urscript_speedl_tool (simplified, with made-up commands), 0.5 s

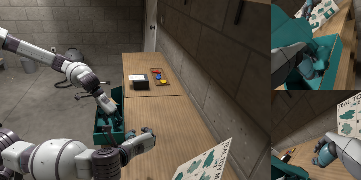R 18 543 570, -8 43 90, 100 1 9, 22, tips 21 37 153, 30 79 155, 6 80 155. L -124 681 782, 13 99 3, -80 9 59, 41, tips 22 -28 153, 30 -89 155, 6 -89 154. Base. Camera 1568, 1 51 86, 100 -1 0

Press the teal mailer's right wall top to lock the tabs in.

right: speedl(in_tool([-0.017, -0.083, -0.020, 0.06, -0.14, -0.04]), a=5)
right: rq_move(208)
right: set_thumb([0.000, 0.000, 0.000])
right: set_index([0.000, 0.000, 0.000])
right: set_middle([0.000, 0.000, 0.000])
left: speedl(in_tool([0.000, 0.000, 0.000, 0.00, 0.00, 0.00]), a=5)
left: rq_move(165)
left: set_thumb([0.000, 0.000, 0.000])
left: set_index([0.000, 0.000, 0.000])
left: set_middle([0.000, 0.000, 0.000])
set_base([0.000, 0.000, 0.000])
